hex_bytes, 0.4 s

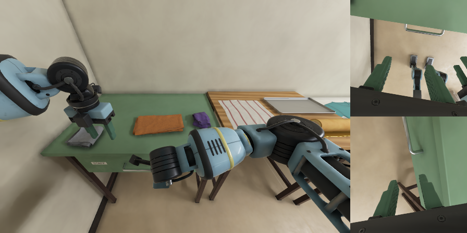R -62 454 232, -18 90 39, -2 -39 92, 35. L -248 301 279, 0 100 0, 100 0 -8, 56. Base. Head 0 38. Camera 1323, 0 62 79, 100 0 0

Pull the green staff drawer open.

A9E798AF869688D7DBAD58008008008008008007C8800800800800800
